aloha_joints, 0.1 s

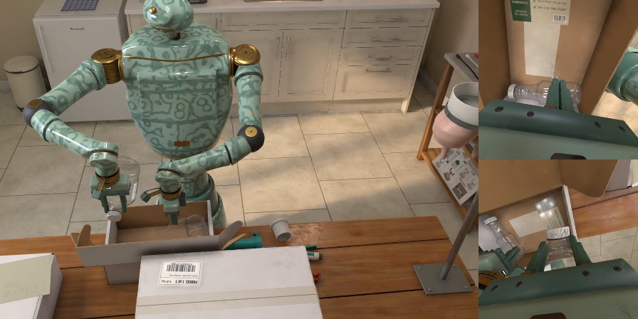R joints 89 40 -92 96 116 -102 87, 494 -202 246, 1 0 -100, 0 -100 0, 44. L joints 71 4 -90 77 98 -100 15, 439 -29 124, 0 0 -100, -100 0 0, 2. Torso joints 389. Base. Camera 1565 87 1285, -78 7 -63, 8 100 1
[1.233, 0.075, -1.579, 1.339, 1.706, -1.738, 0.259, 0.02, 1.550, 0.705, -1.598, 1.668, 2.030, -1.783, 1.526, 0.40, 0.389, 0.000, 0.000, 0.000]

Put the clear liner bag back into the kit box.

[1.155, 0.037, -1.588, 1.233, 1.597, -1.644, 0.172, 0.00, 1.550, 0.705, -1.598, 1.667, 2.032, -1.784, 1.525, 0.28, 0.389, 0.000, 0.000, 0.000]
